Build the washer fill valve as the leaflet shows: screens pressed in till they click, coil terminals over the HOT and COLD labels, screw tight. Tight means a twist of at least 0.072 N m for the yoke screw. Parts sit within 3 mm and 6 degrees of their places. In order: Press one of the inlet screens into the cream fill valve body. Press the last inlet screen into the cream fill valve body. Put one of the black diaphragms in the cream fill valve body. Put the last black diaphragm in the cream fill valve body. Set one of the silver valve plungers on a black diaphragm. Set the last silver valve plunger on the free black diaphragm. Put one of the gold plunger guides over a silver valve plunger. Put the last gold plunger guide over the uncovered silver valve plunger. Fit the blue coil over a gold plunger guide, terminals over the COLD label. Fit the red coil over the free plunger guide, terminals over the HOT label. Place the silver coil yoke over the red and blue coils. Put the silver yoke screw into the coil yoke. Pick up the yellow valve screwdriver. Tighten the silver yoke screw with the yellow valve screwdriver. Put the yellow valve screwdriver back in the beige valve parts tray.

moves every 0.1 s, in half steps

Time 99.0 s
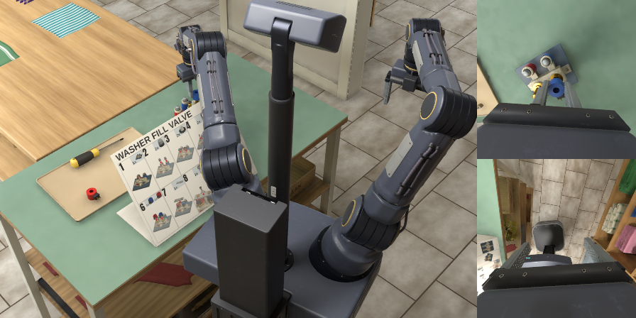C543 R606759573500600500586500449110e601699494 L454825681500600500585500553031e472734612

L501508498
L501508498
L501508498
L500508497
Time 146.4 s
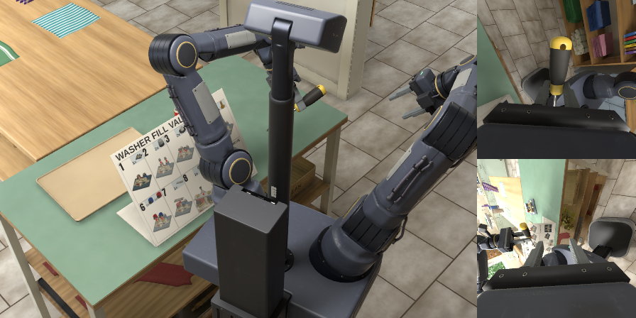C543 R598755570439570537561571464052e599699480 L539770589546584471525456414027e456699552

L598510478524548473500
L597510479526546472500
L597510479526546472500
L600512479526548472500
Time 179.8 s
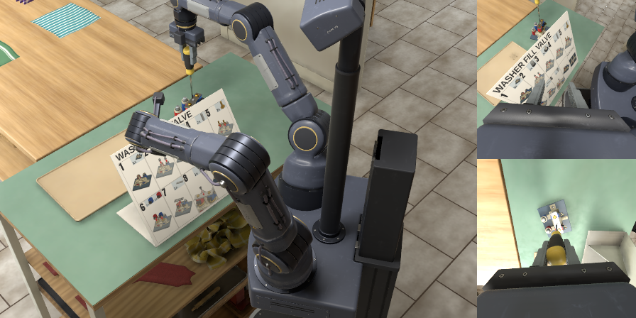C543 R451786674499600500586501448029e504717616 L451764549517574565597500474047e495698459

R502498497500378500500
R504496498500380500500
R504496498500382500500
R504498498500380500500
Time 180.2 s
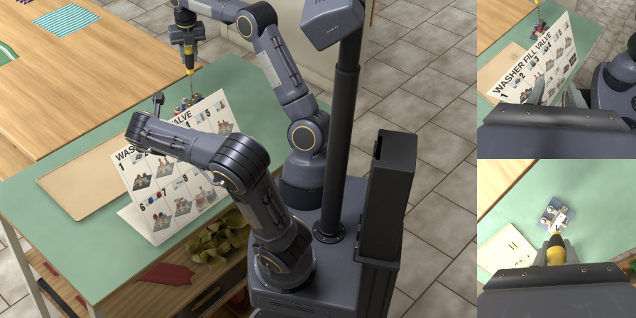C543 R452785674499600499594501534029e507717619 L451764549517574565597500474047e495698459

R504498498500380500500
R501498498500378500500
R503498500500382500500
R503498500500380500500
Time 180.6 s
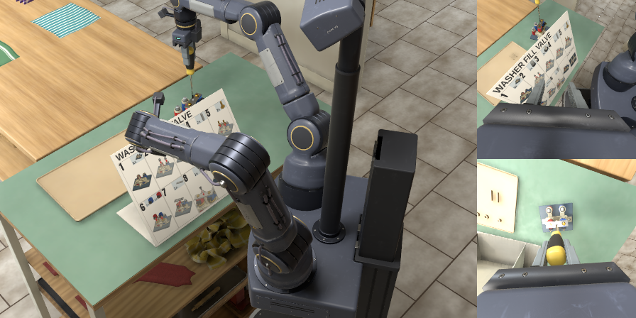C543 R452785674500600499531501595029e509718622 L451764549517574565597500474047e495698459

R502496497500380500500
R502498497500382500500
R501498498500378500500
R502498501500382500500
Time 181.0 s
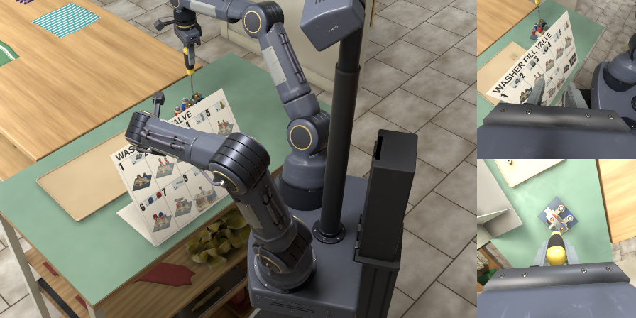C543 R452785674501600500445501584029e511719624 L451764549517574565597500474047e495698459

R500498500500380500500
R501498498499386502500
R501498498499400502500
R501506498502440501500
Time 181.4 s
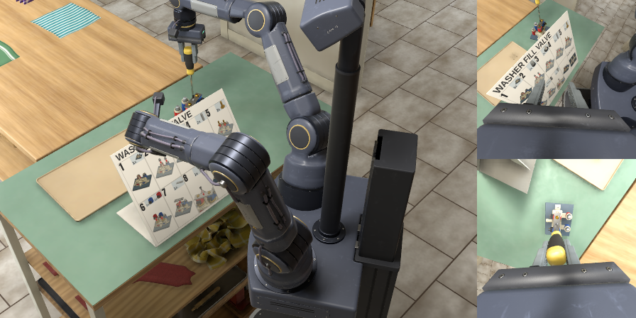C543 R452786675501600500402501521029e513720627 L451764549517574565597500474047e495698459

R502516497502486501500
R502512497500540500500
R502504497500584500500
R502504497500608500500
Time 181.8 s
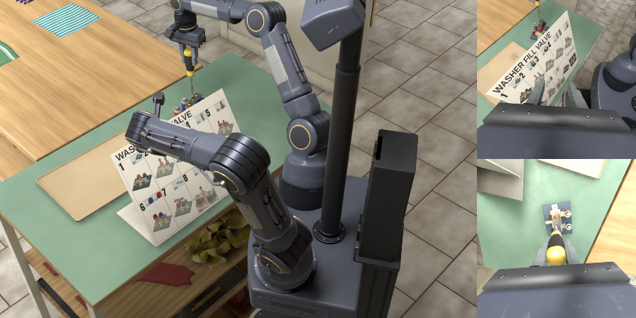C543 R452787675501600500417500555029e513720626 L451764549517574565597500474047e495698459

R502504497500620500500
R501504496500622500500
R501504496500620500500
R501504496500620500500
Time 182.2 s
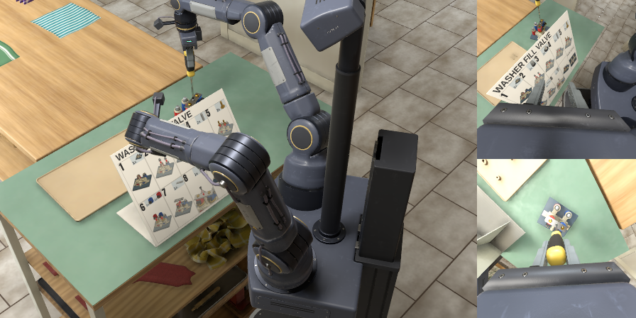C543 R452787674501600500490500600029e511719623 L451764549517574565597500474047e495698459

R501504496499620502500
R500504497499622502500
R500504497499620502500
R498504496500624500500
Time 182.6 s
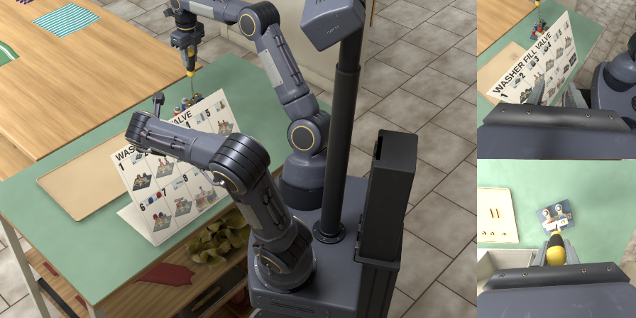C543 R452787674500600499571500570029e508718621 L451764549517574565597500474047e495698459

R498504496500622500500
R498504496502622501500
R500504497500622503500
R498504499500622503500e480500480
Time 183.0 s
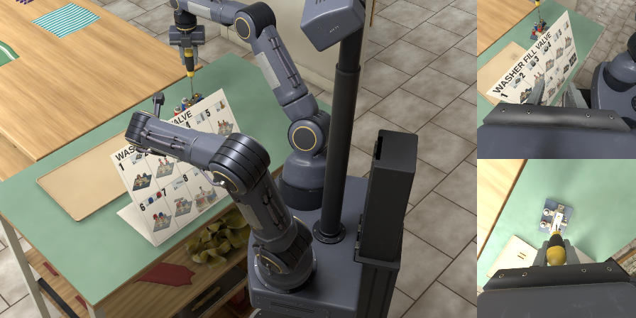C543 R452787674500600500599500487029e505717618 L451764549517574565597500474047e495698459

R498504499500620503500
R498504499502620501500
R498504499502620501500
R500504500502622501500
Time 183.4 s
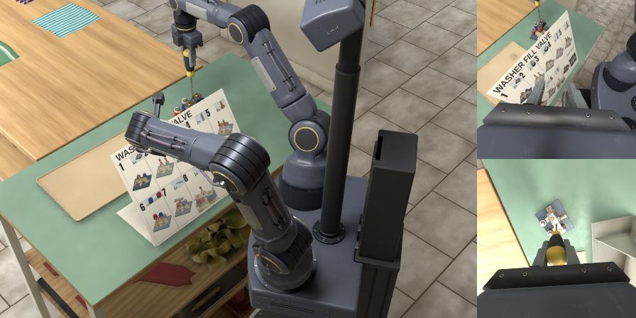C543 R451787674500600500562500422029e501717614 L451764549517574565597500474047e495698459

R500504500502622501500
R500504500502616501500
R500504500502602501500
R502504501500564500500
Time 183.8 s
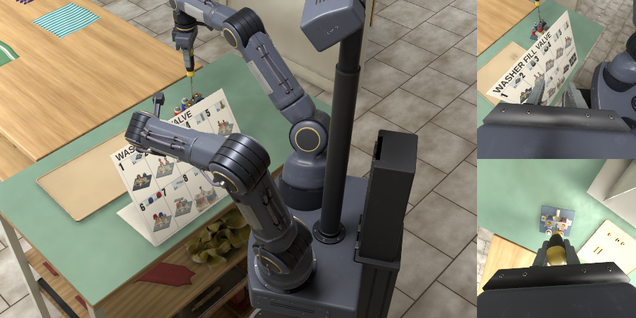C543 R451787674500600501478500403029e497718611 L451764549517574565597500474047e495698459

R500504500500524500500
hold
R501504498502502501500
hold
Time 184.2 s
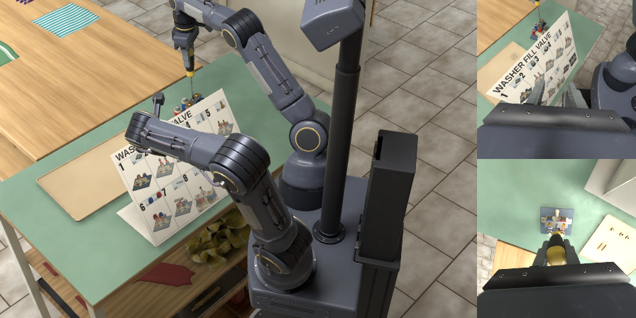C543 R451787674500600501473501404029e497719611 L451764549517574565597500474047e495698459

hold
R501494498
R501484498500494500500
R501484498500458500500
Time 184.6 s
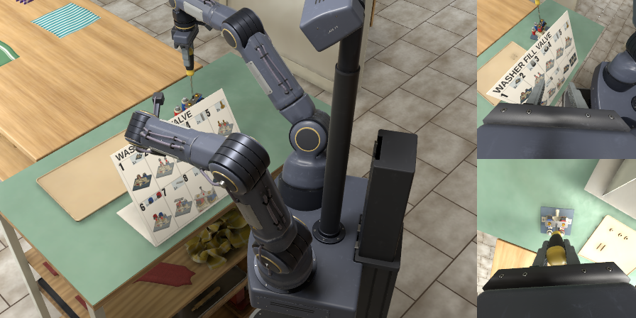C543 R451786674500600500479501402029e497718611 L451764549517574565597500474047e495698459

R502490497502416501500
R502496497502394501500
R502496497500384500500
R502498497498382499500
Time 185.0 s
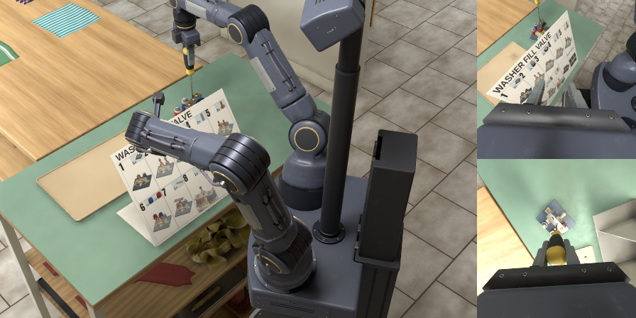C543 R451786674500600501555501417029e501717613 L451764549517574565597500474047e495698459

R502498497497382500500
R504498498499380502500
R504498498500382500500
R502498497500382500500
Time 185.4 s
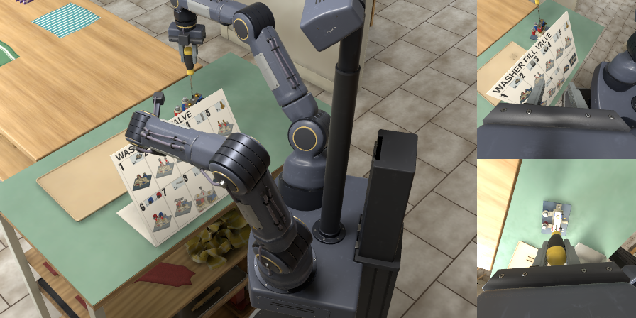C543 R452786674500600500600500491029e504717616 L451764549517574565597500474047e495698459

R502496497500380500500
R504496498500382500500
R504498498500384500500
R503498500500380500500
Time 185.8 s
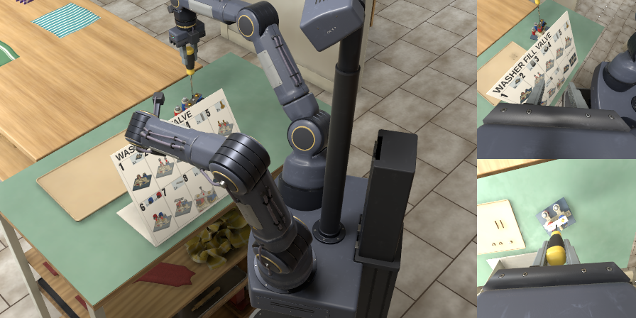C543 R452786674500600499570501572029e507717619 L451764549517574565597500474047e495698459

R501498498500382500500
R501498498500380500500
R503498500500382500500
R503498500500380500500
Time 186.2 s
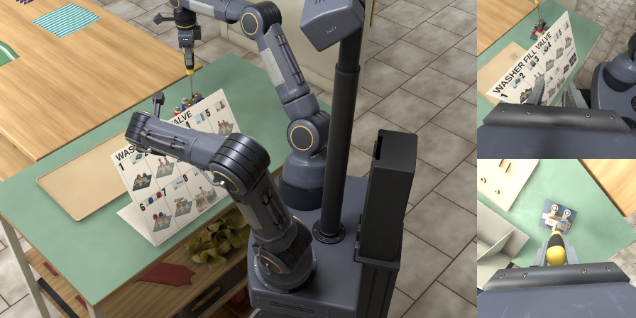C543 R452786674501600499487501599029e509718622 L451764549517574565597500474047e495698459

R503498500500380500500
R501496498500380500500
R501496498499384502500
R501498498499388502500
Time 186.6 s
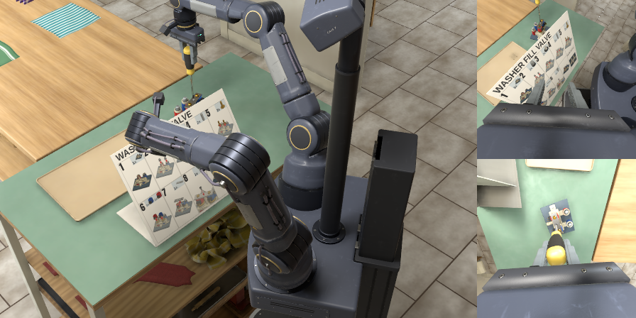C543 R452786675501600500415501553029e512719625 L451764549517574565597500474047e495698459

R501500498500398500500
R501508498502438501500
R500516497502476501500
R502510497500496500500
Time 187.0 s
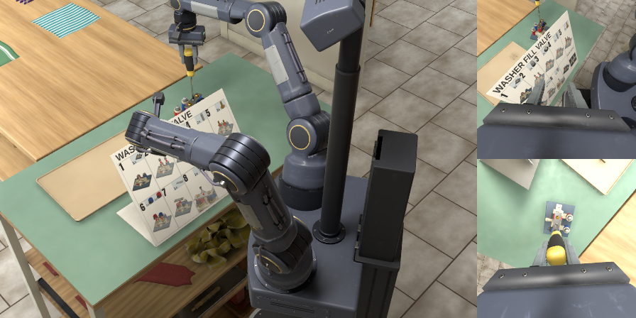C543 R452787675501600501401501517029e513720626 L451764549517574565597500474047e495698459

R502506497
hold
hold
R501506498500546500500
R502506497500590500500
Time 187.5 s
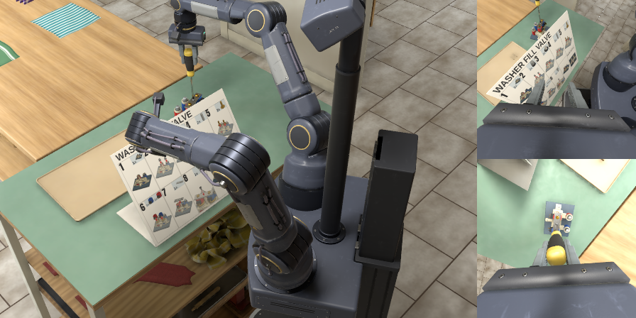C543 R452787675501600501404500529029e513720626 L451764549517574565597500474047e495698459

R502504497500612500500
R502504497500618500500
R502504497499620502500
R501504496499620502500
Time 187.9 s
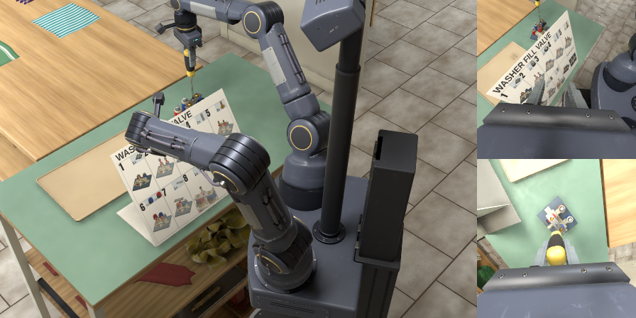C543 R452787674501600500458500591029e511719624 L451764549517574565597500474047e495698459

R501504496500622500500
R499504494500622500500
R500504497499624502500
R500504497499622502500
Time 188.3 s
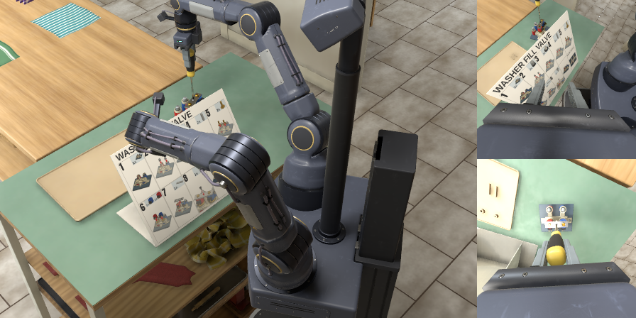C543 R452788674500600499545500589029e508718621 L451764549517574565597500474047e495698459

R498504496499620502500
R498504496502622501500
R498504496502620501500
R498504499500616503500
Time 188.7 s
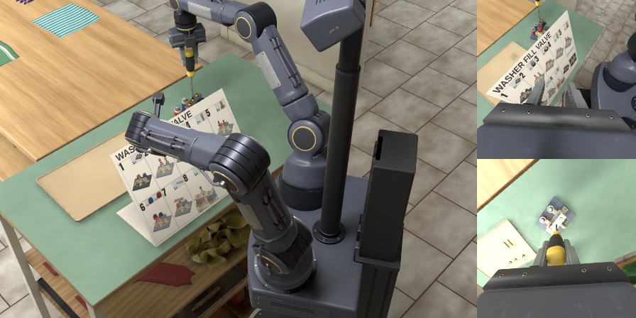C543 R452788674500600500598500521029e505717618 L451764549517574565597500474047e495698459

R498504499500590503500
R498504499502558501500
R498504499502546501500
R500504500500542503500
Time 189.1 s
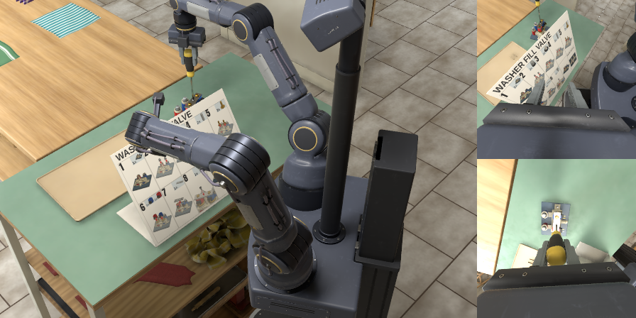C543 R452788674500600500595500470029e503717616 L451764549517574565597500474047e495698459

R500504500500540503500
R500504500502542501500
R498504499502542501500
R500504500502542501500
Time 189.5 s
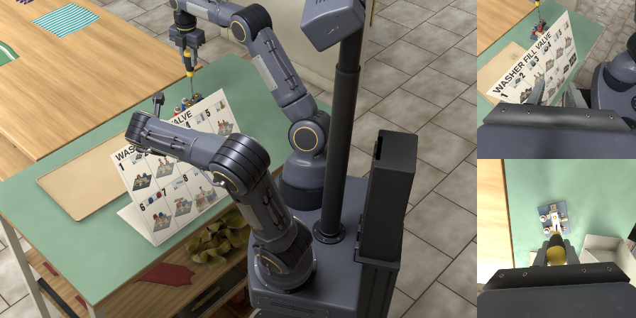C543 R451788674500600500583500444029e502718615 L451764549517574565597500474047e495698459

R500504500502542501500
R500504500502542501500
R500504500502542501500
R500504500502540501500
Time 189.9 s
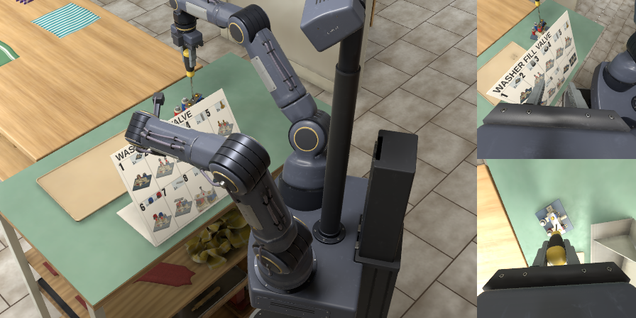C543 R451788674500600500562500422029e501718614 L451764549517574565597500474047e495698459

R500504500502540501500
R500504500502542501500
R500504500502544501500
R500504500502542501500
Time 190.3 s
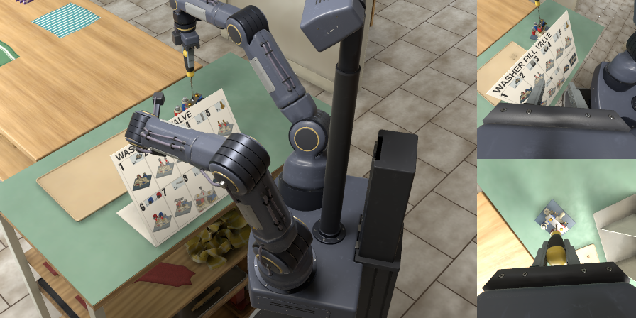C543 R451788674500600500537500407029e500718613 L451764549517574565597500474047e495698459

R501498498500500500500
hold
hold
hold
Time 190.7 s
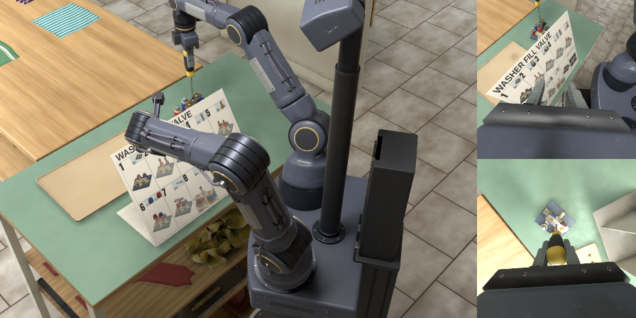C543 R451788674500600500537500407029e500718613 L451764549517574565597500474047e495698459

hold
R501494498 L503502500
R502474497 L505514511
R504450491499496502500 L509528524
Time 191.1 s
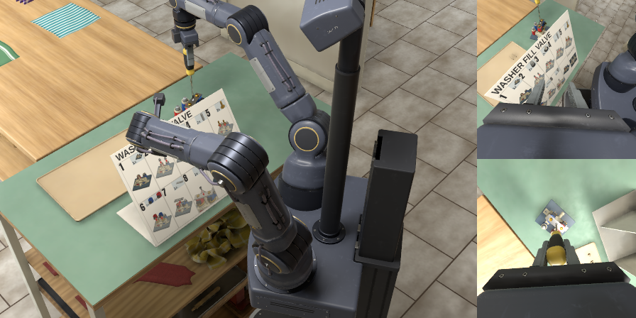C543 R451784674500600500537500407029e500718613 L451766551517574565597500474047e495698459

R508426476496486502500 L512540534
R512412459493474502500 L513544537
R515406446490466503500 L512536528
R517408440489462505500 L508524516
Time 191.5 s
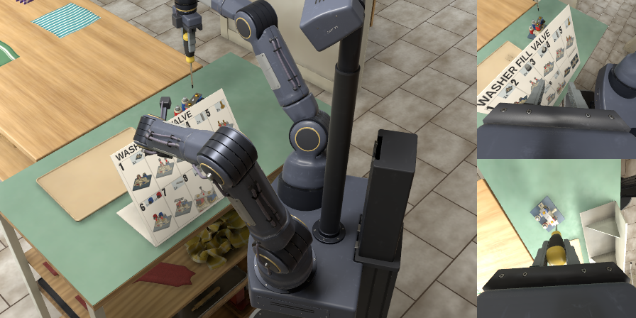C543 R453768667498600495552497415029e506712610 L453774558518574565597500474047e490699464

R517410436487460508500 L505510506
R516412430487458508500 L502502501
R516416425486454509500
R515420419485448511500
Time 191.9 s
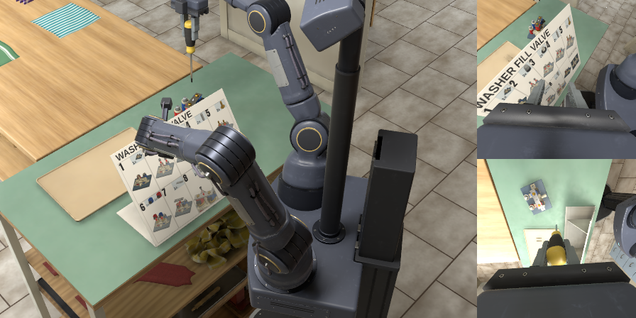C543 R457748650495598483580494440029e514706607 L454776559517574565597500474047e489699465

R513432415485446514500
R512438409484444518500
R513448405485442521500
R511458404485442521500
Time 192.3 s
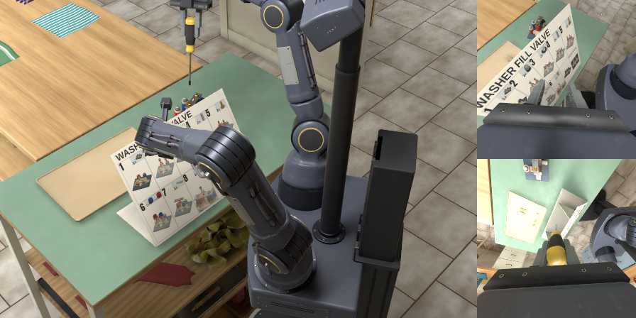C543 R459736631492595470598502478029e523702604 L454776559517574565597500474047e489699465

R507472406486444522500
R505480405486444527500
R504490406486444529500
R504500406488446531500
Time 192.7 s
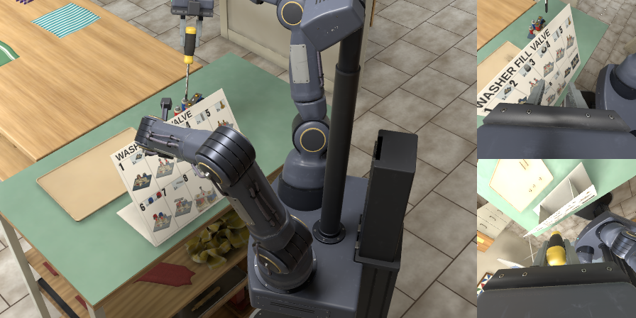C543 R459732614489590459597518514029e533699602 L454776559517574565597500474047e489699465

R503512408488448531500
R501522407488448533500
R499536407490450535500
R497546409488452536500
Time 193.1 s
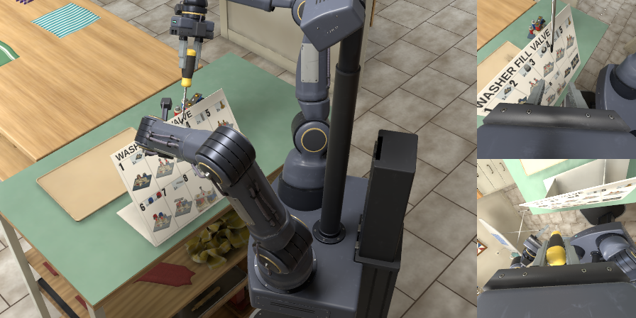C543 R459739591486582445574546549029e541698601 L454776559517574565597500474047e489699465

R495558412490454537500
R493566418491458536500
R493572425492464534500
R492578430494466532500
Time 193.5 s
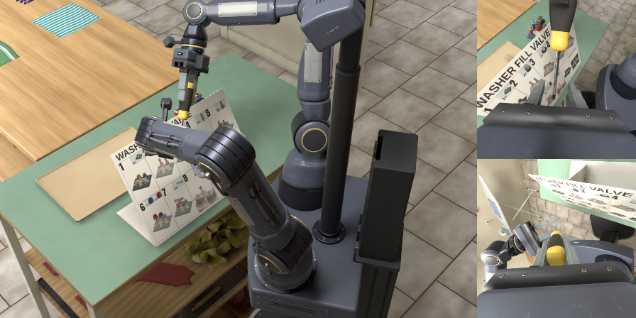C543 R457754574483574435541565564029e544698601 L453776559517574565597500474047e489699465

R492578440493470530500
R492568450494476525500
R494550464497484518500
R498532479499492512500
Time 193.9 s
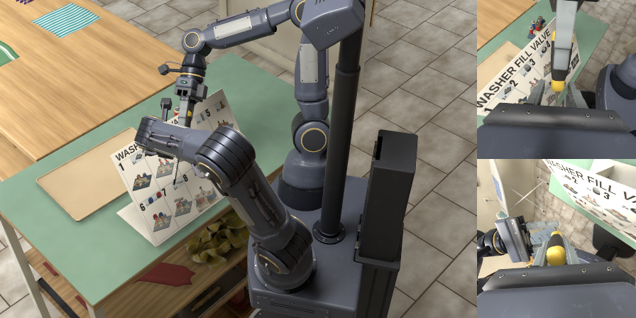C543 R456767564483569430520572567029e539698601 L453776559517574565597500474047e489699465

R500514490
hold
R503500500500498500500
hold
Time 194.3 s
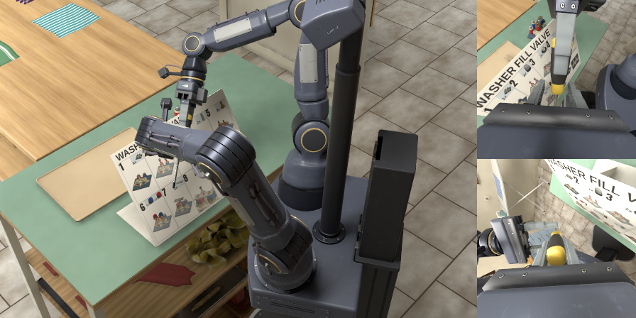C543 R456768564482569430518572567029e539698601 L454776559517574565597500474047e489699465

R501498498
L503498500500500500460
L503498500500500500460
L501500498500500500460
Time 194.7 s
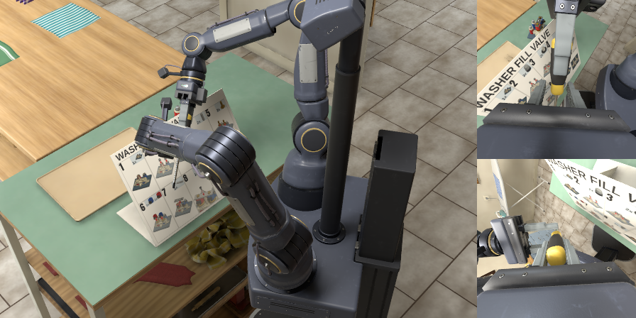C543 R455768564483569430518572567029e538699601 L454776559517574565597500474035e489699465

L502500497500500500460
L501498498500500500472
L501498498
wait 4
R503498500500500500523
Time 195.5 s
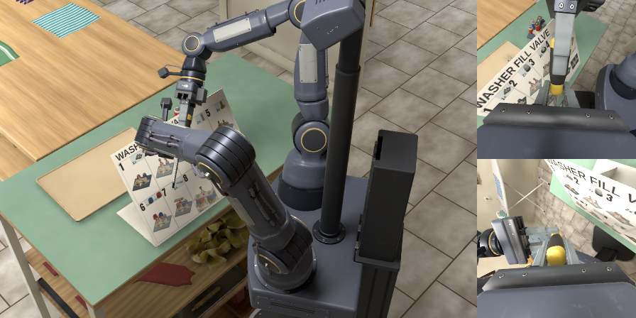C543 R455768564482569430518572567029e539699601 L454776559518574565597500474027e489699465

hold
hold
R503500500
hold
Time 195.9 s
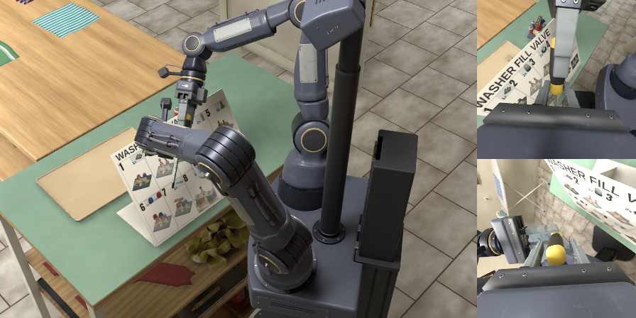C543 R455768564482569430518572567052e539698601 L453776559518574565597500474027e489700465

hold
R506488509
R510470527
R513452547
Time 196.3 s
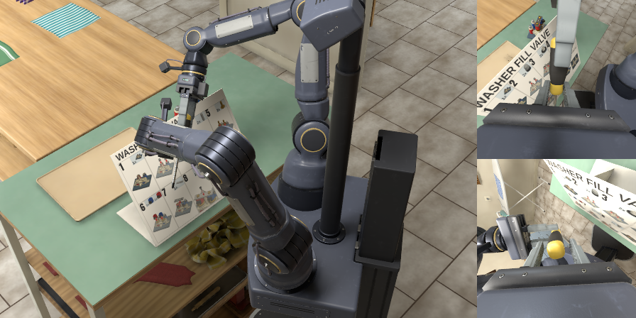C543 R457764568482569430518572567052e540698601 L454776559518574565597500474027e489700465

R515438561
R519432566
R519432566
R516442556
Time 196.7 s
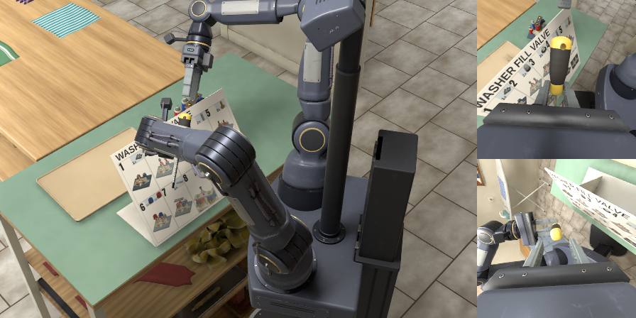C543 R460752580482569430518572567052e545698602 L454776559518574565597500474027e489700465

R512458541
R508476523
R504488508
hold
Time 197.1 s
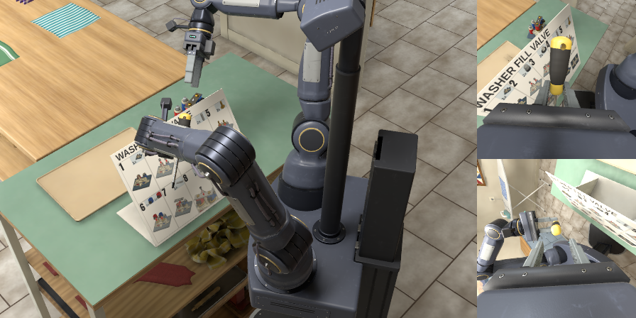C543 R461746587482569430518572567052e545699602 L454776559518574565597500474027e489700465

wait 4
R503500500
hold
hold
hold
B500500498
B500501494
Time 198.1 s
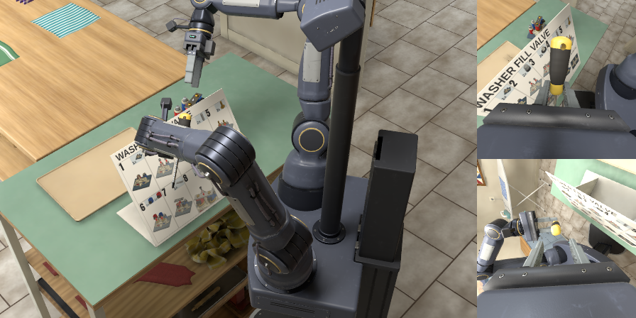C543 R461746587482569430518572567052e546699602 L454776559518574565597500474027e488700466

B499502488
B499504480
B499505473
R502500497 B499506466
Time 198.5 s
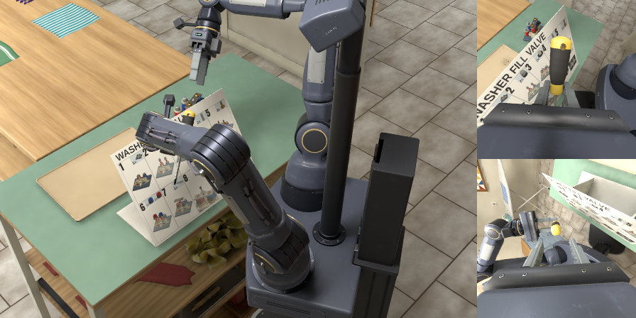C543 R465746590478569431522572566052e550699600 L456776562521574563595500468027e485699467

B498507461
B498508454
B498509449
B498510444
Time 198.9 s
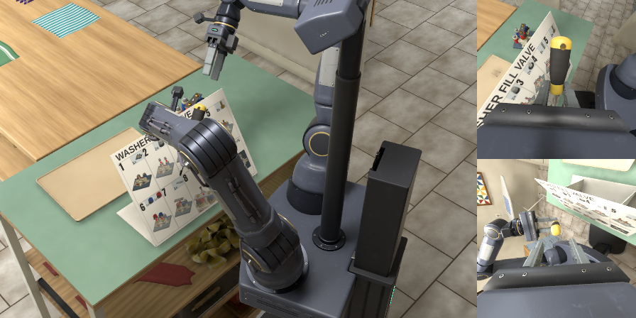C543 R473746596470569434529572563052e560699595 L461776569528574561591500458027e479699472

B498512438
B498512434
B497513428
B497513425
